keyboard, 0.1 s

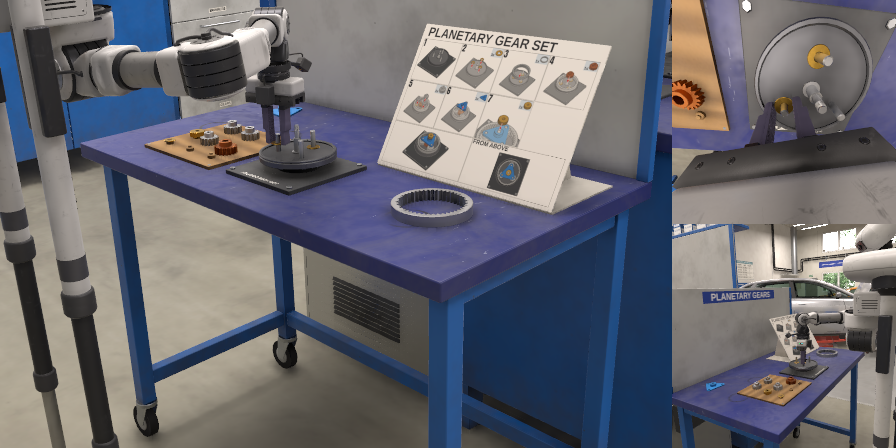R -134 481 1693, 0 100 0, 87 0 -49, 24. Base. Camera 549, -1 37 93, 100 4 0

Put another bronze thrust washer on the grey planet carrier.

> f3 x9
